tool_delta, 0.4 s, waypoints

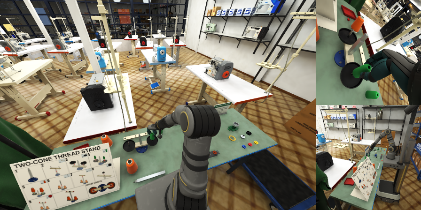R -41 642 439, -1 100 -2, -86 0 51, 18, tips 13 22 104, 18 53 106, 4 52 105. Base. Camera 775, 0 64 77, 100 0 0

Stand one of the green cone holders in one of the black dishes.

R500500501500500500485t503523492i499484494m500493497 B500500500
